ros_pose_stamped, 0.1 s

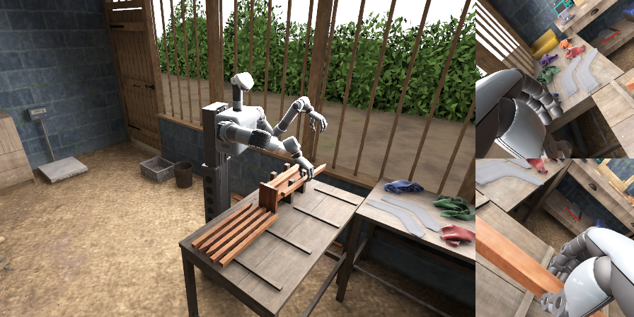R 516 -28 1012, 0 0 -100, 97 -23 0, 19, tips 17 30 122, 25 66 124, 6 66 124, -14 65 121. L 479 377 1169, 19 -4 -98, -97 18 -19, 32, tips 17 -23 123, 26 -71 125, 6 -71 124, -15 -72 121. Base. Camera 804 -1440 1815, -41 80 -44, 89 46 0
right_pose: {position: {x: 0.5164, y: -0.0278, z: 1.0115}, orientation: {x: 0.784, y: 0.621, z: -0.001, w: 0.002}}
right_gripper: {position: 0.0188}
right_thumb: {thumb_x: 0.0174, thumb_y: 0.0304, thumb_z: 0.1225}
right_index: {index_x: 0.0253, index_y: 0.0659, index_z: 0.1238}
right_middle: {middle_x: 0.0056, middle_y: 0.0656, middle_z: 0.1236}
right_ring: {ring_x: -0.0142, ring_y: 0.0648, ring_z: 0.1210}
left_pose: {position: {x: 0.4787, y: 0.3772, z: 1.1687}, orientation: {x: -0.638, y: 0.764, z: -0.075, w: 0.062}}
left_gripper: {position: 0.0320}
left_thumb: {thumb_x: 0.0166, thumb_y: -0.0225, thumb_z: 0.1233}
left_index: {index_x: 0.0257, index_y: -0.0709, index_z: 0.1246}
left_middle: {middle_x: 0.0056, middle_y: -0.0712, middle_z: 0.1241}
left_ring: {ring_x: -0.0148, ring_y: -0.0719, ring_z: 0.1211}
base: {forward: 0.0000, left: 0.0000, turn_left: 0.000}

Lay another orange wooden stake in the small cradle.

right_pose: {position: {x: 0.4993, y: 0.0262, z: 1.0224}, orientation: {x: 0.783, y: 0.622, z: 0.001, w: 0.002}}
right_gripper: {position: 0.0041}
right_thumb: {thumb_x: 0.0204, thumb_y: 0.0605, thumb_z: 0.1093}
right_index: {index_x: 0.0233, index_y: 0.0466, index_z: 0.1169}
right_middle: {middle_x: 0.0056, middle_y: 0.0568, middle_z: 0.1204}
right_ring: {ring_x: -0.0133, ring_y: 0.0591, ring_z: 0.1193}
left_pose: {position: {x: 0.4783, y: 0.3775, z: 1.1689}, orientation: {x: -0.637, y: 0.764, z: -0.076, w: 0.062}}
left_gripper: {position: 0.0322}
left_thumb: {thumb_x: 0.0167, thumb_y: -0.0222, thumb_z: 0.1233}
left_index: {index_x: 0.0253, index_y: -0.0712, index_z: 0.1247}
left_middle: {middle_x: 0.0056, middle_y: -0.0714, middle_z: 0.1242}
left_ring: {ring_x: -0.0152, ring_y: -0.0723, ring_z: 0.1212}
